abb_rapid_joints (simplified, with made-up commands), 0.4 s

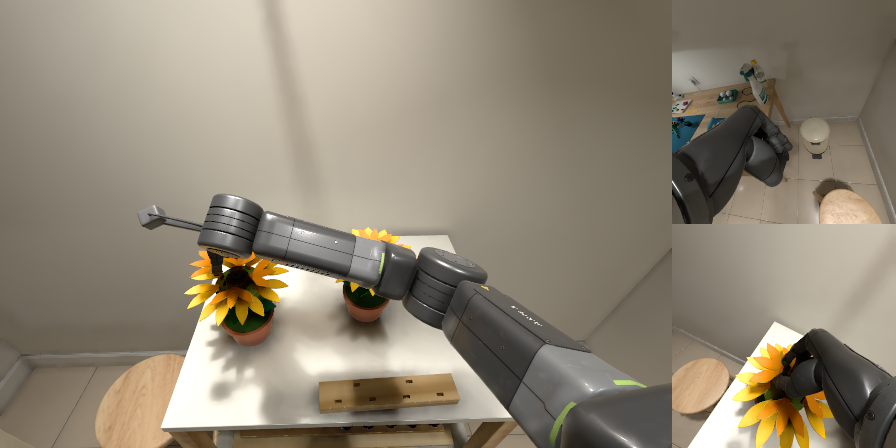R joints 65 8 -65 91 28 -86 85, 536 79 1023, 8 32 -94, 98 -19 2, 2, tips 15 34 124, 16 58 125, 6 44 72, -10 40 64, -21 39 58. L joints 78 73 -67 85 45 -94 111, 487 610 1097, 34 4 -94, 15 -99 2, 0, tips 21 -44 80, 18 -47 124, 6 -44 74, -10 -40 67, -22 -39 60. Torso joints 361. Base. Head -16 39. Camera 77 -20 1464, 74 -22 -64, -28 -96 0
T_ROB_R: MoveAbsJ [65.0,8.0,-65.3,90.7,28.1,-86.1,84.9], v10, fine, tool0;
T_ROB_R: g_MoveTo 1.8;
T_ROB_R: Set_thumb [14.8,34.2,124.3];
T_ROB_R: Set_index [15.8,58.0,125.1];
T_ROB_R: Set_middle [6.2,43.9,72.3];
T_ROB_R: Set_ring [-9.9,40.1,64.0];
T_ROB_R: Set_little [-21.2,39.2,57.7];
T_ROB_L: MoveAbsJ [77.9,72.8,-67.3,84.8,44.7,-94.5,110.8], v10, fine, tool0;
T_ROB_L: g_MoveTo 0.0;
T_ROB_L: Set_thumb [20.7,-43.8,80.3];
T_ROB_L: Set_index [17.7,-47.4,124.5];
T_ROB_L: Set_middle [5.8,-43.5,74.4];
T_ROB_L: Set_ring [-9.7,-39.8,66.6];
T_ROB_L: Set_little [-22.0,-38.5,59.9];
Set_torso [361.2];
Set_base [0.0,0.0,0.0];
Set_head [-16.1,39.1];

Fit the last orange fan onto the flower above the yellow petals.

T_ROB_R: MoveAbsJ [64.6,8.0,-65.4,90.5,27.7,-85.6,84.9], v10, fine, tool0;
T_ROB_R: g_MoveTo 0.0;
T_ROB_R: Set_thumb [14.9,36.4,123.8];
T_ROB_R: Set_index [15.8,56.9,124.6];
T_ROB_R: Set_middle [6.1,43.5,72.8];
T_ROB_R: Set_ring [-10.0,40.2,63.9];
T_ROB_R: Set_little [-20.9,39.2,57.5];
T_ROB_L: MoveAbsJ [77.9,72.8,-67.3,84.7,44.7,-94.4,110.7], v10, fine, tool0;
T_ROB_L: Set_thumb [21.3,-43.6,80.6];
T_ROB_L: Set_index [17.6,-47.7,124.7];
T_ROB_L: Set_middle [5.8,-43.5,74.3];
T_ROB_L: Set_ring [-9.7,-39.8,66.5];
T_ROB_L: Set_little [-22.0,-38.5,59.8];
Set_base [0.0,-0.2,0.0];
